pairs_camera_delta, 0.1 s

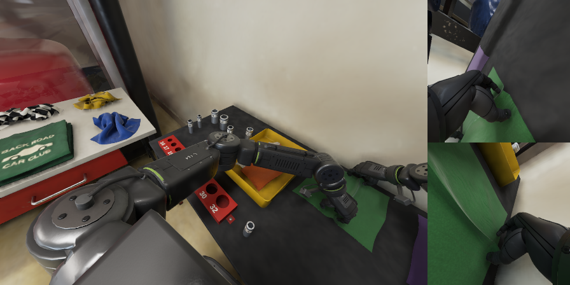R 580 146 577, 28 54 79, -58 -57 59, 25, tips 12 12 105, 13 63 105, 5 37 62, -8 34 55, -18 33 50. L 397 238 480, 21 60 77, -59 -56 59, 25, tips 13 -13 104, 12 -64 106, 6 -37 62, -8 -34 55, -18 -33 50. Base. Head 36 44. Camera 516, 0 -72 -69

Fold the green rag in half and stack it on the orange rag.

R: position x=+0 y=+4 z=+3 rotation rx=-0.4 ry=+0.0 rz=+0.0 grip=-5 thumb thumb_x=+1 thumb_y=+7 thumb_z=-1 index index_x=+0 index_y=-5 index_z=-1 middle middle_x=+0 middle_y=+0 middle_z=-1 ring ring_x=+0 ring_y=+0 ring_z=+1 little little_x=+0 little_y=+0 little_z=+0 | L: position x=+0 y=+2 z=+4 rotation rx=+0.1 ry=-0.3 rz=+0.2 grip=-4 thumb thumb_x=+1 thumb_y=-4 thumb_z=+0 index index_x=+1 index_y=+5 index_z=-1 middle middle_x=+0 middle_y=+0 middle_z=-1 little little_x=-1 little_y=+0 little_z=-1 | base forward=+0 left=+0 turn_left=+0.0
